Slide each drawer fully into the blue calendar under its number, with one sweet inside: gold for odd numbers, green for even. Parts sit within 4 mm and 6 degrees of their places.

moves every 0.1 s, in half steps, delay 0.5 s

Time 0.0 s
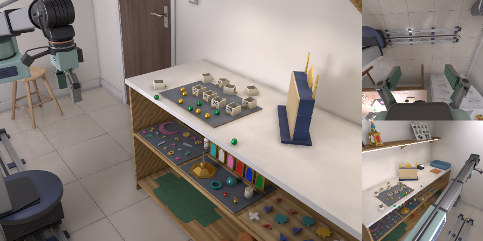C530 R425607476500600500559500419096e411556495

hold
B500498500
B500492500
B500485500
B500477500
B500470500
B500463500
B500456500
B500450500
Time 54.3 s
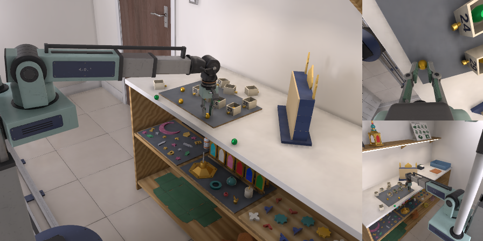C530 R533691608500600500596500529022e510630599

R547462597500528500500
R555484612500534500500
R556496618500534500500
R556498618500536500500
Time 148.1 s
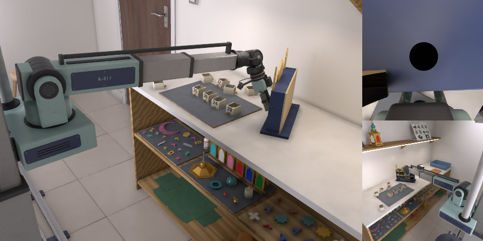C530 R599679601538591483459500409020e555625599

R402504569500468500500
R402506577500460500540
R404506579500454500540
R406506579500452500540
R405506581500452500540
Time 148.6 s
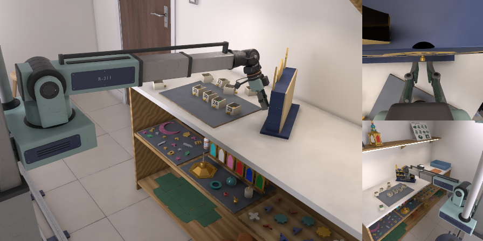C530 R594679604539591484461500408020e551625600

R405506581500452500500
R405506581500452500500
R406506579502452500500
R404506579502452500500
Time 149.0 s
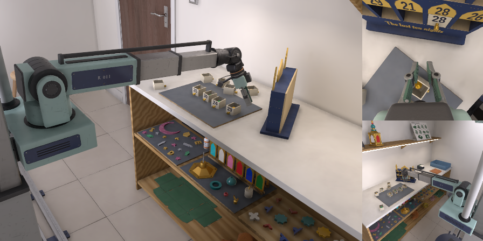C530 R578679616541591492482500402024e534625606

R406504579502454500500
R408504579500454500500
R412504575500456502500
R428504560500464502500
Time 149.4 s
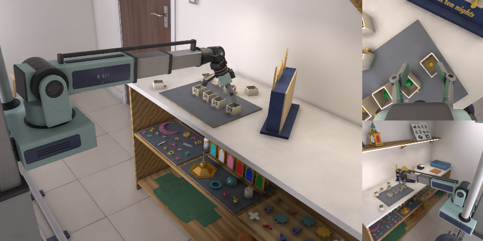C530 R561680630542591504510499401064e518626612

R449504542500474502500
R471502525
R488500512502494500500
hold
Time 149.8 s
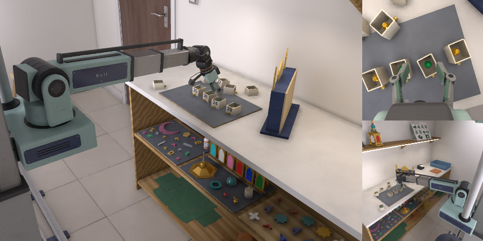C530 R545681644540590516538500407064e505627617

hold
R500500500500500500500
hold
R500508500
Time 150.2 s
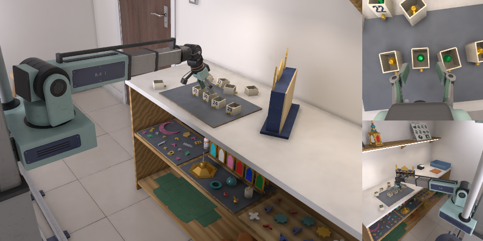C530 R534682653536591522553500416064e497627622

R500522500
R500536500
R500546498
R500546498
R500538500
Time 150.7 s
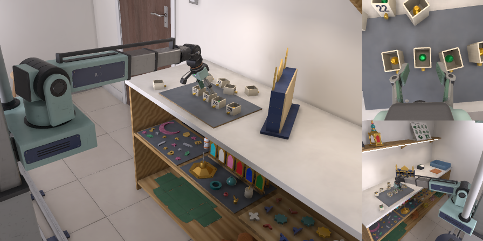C530 R534682653536591523554500416064e497628621

R500528500
R500516500
R500508500
hold
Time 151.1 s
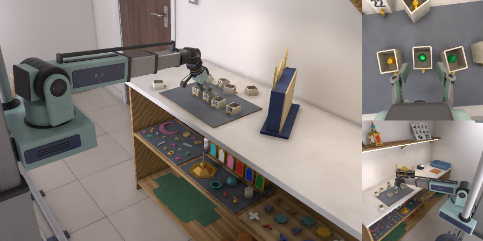C530 R534687653536591523554500416064e497632621

R500500500500500500476
hold
hold
R500500500
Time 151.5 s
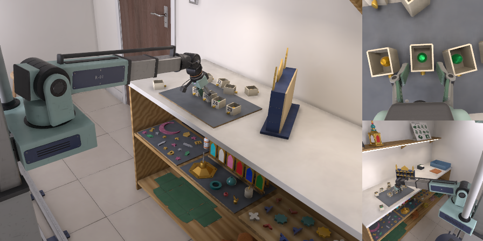C530 R534692653536591523554500416064e497637621

hold
hold
R500500500500500500493
R500500500500500500504
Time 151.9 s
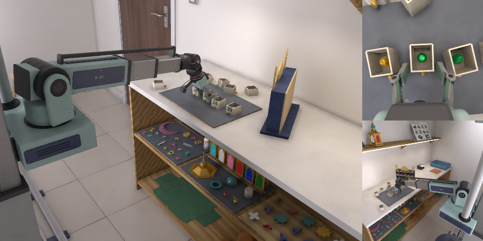C530 R534693653536591523554500416053e497637621

hold
hold
hold
hold
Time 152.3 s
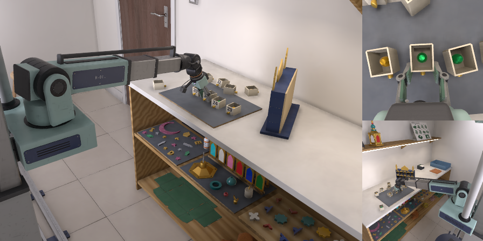C530 R534693653536591523554500416046e497637621

hold
R500486500
R502468498
R514438492500506500500
R529418483500514500500
R551420472500526500500
R569436460500536500500
R581454454500542500500
R585466453500546500500
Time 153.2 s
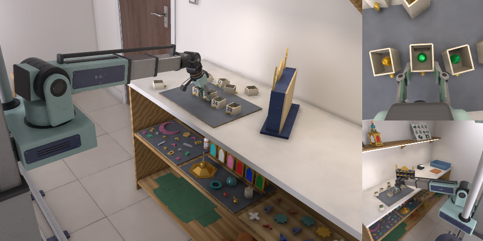C530 R535688652536591523553500415046e498633621

R586470451498546500500
R586472451498546500500
R586474451500544500500
R584474451500544498500
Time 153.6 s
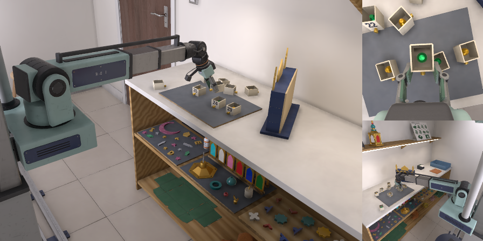C530 R545676646539591516537500407046e505622620

R586472451500544498500
R583472453498546500500
R586472451498546500500
R583474453500544500500
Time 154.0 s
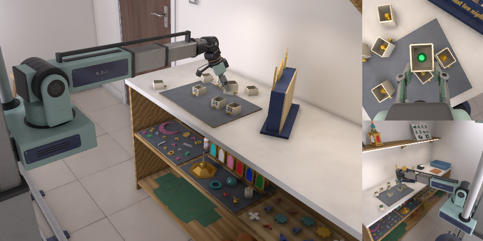C530 R560671638541591505510500401046e518618619

R586474451500542498500
R583476453500538500500
R571484460500526500500
R555492472500514500500
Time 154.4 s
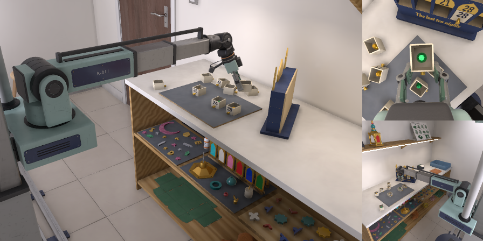C530 R574666630541591493483500401046e532614618

R530498485
hold
hold
R500500500
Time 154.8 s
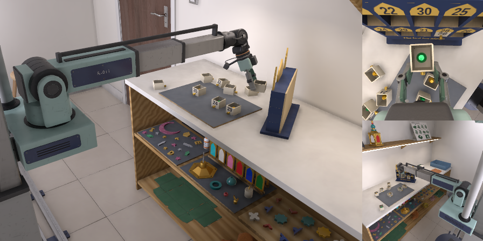C530 R589662621539591484462500408046e546610616

hold
hold
R508500496
R518500493500502500500
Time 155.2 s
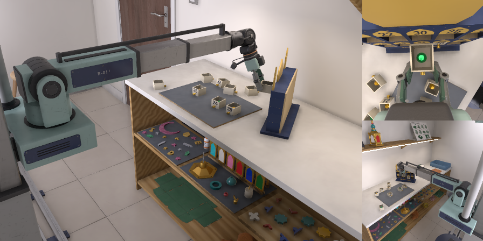C530 R593662619538591483460500409046e550610615

R530500489
R536500485
R539498483
R539498483
R532500485
R524500489
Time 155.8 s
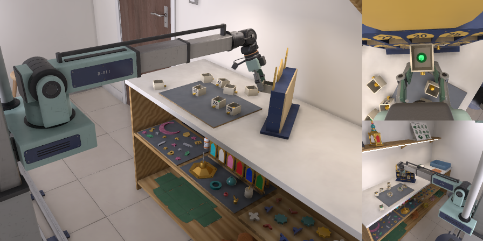C530 R595662618538591483459500409046e553610614

hold
R506500496500500500510
R502500498500500500507
hold
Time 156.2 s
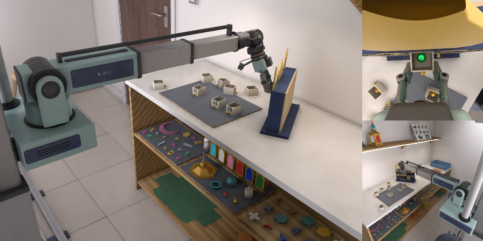C530 R601662616538591483459500409046e557610613

hold
hold
R492498504
R482498507
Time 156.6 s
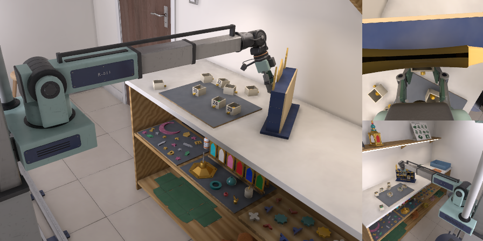C530 R603662615538591483459500409050e560610611

R474496513
R470496513
R476498511
R486498508
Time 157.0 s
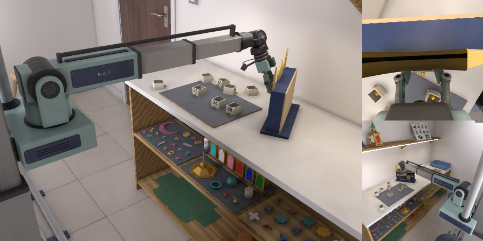C530 R603662615538591483459500409053e561610611

hold
hold
R500500500500500500467
hold
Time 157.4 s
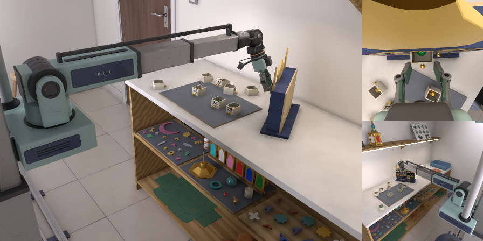C530 R599661617538591483459500409053e557610613

hold
hold
hold
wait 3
R504500496
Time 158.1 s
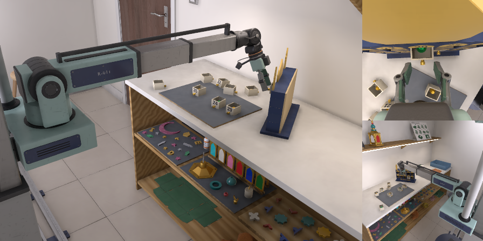C530 R598661617538591483459500409053e555609614

R516500492
R526500489
R532500485
R530500487
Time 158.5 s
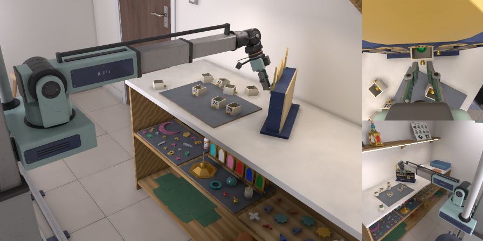C530 R598661617538591483459500409020e555609613

R524500489
R516500494
R508500496
hold
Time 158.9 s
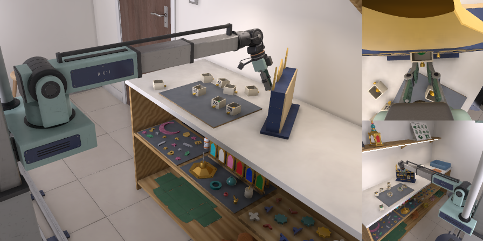C530 R602661616538591483459500409020e559609612

hold
R486500506
R468502513500496500500
R443508518500486500500
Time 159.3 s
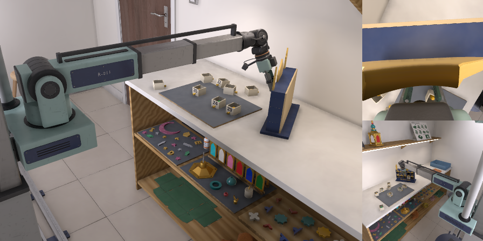C530 R605661614538591483459500409020e562609611

R427516520500474500500
R426524514500464500500
R434528508500458500540
R444528502500456500540
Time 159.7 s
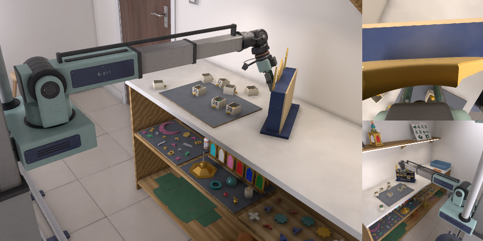C530 R603661615538591483459500409020e560610611

R448528500500454500540
R448528500500454500527
R446530500500452500500
R448530500500452500500
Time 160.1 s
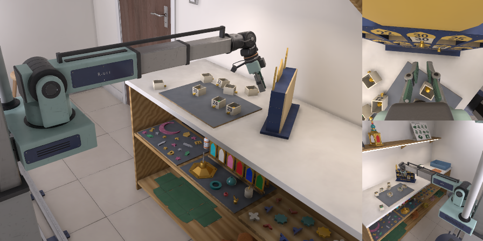C530 R591665618541591490477500403021e547613609

R448530500500454500500
R448530500500454500500
R446530500500454500500
R446530498502454500500
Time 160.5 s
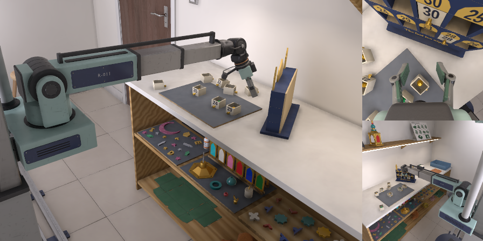C530 R582670618542591501504500400064e537617603

R446528498502454500500
R448528498500454500500
R450528500500456500500
R460522501500464500500
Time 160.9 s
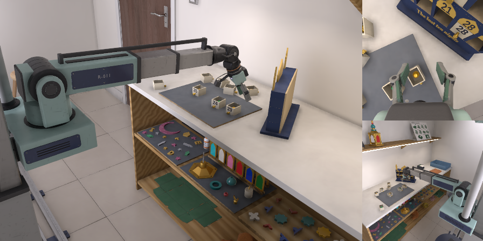C530 R573675618540591513532499405064e529622597

R470516501500474500500
hold
hold
hold
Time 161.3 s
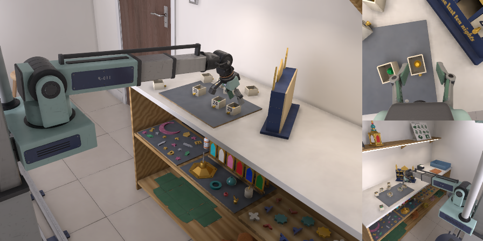C530 R564680618535591524556500417064e523626591

hold
R500514500
R500528500
R500542500
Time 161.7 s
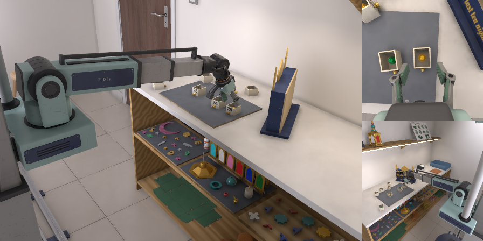C530 R560682618533590527565499424064e521627589

R500548500
R498542500
R498534500
R500522500
hold
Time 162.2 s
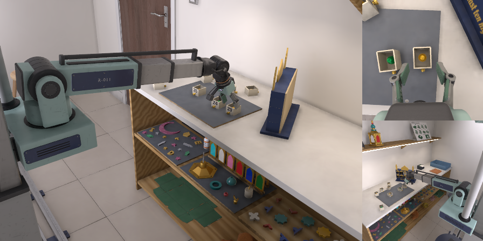C530 R560685618532591527565500424064e521629589

R500504500
hold
R500500500500500502476
hold
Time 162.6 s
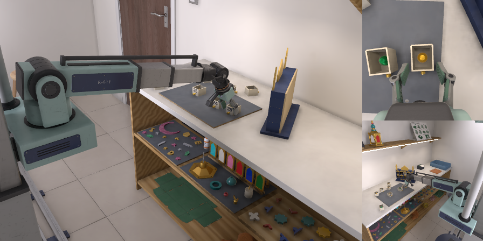C530 R560692618532591527565500424064e520636589

hold
hold
hold
hold
R500500500500500500493
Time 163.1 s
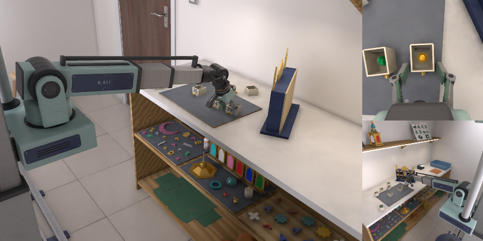C530 R560693618532591527565500424064e521637589

R500500500500500500504
hold
hold
hold
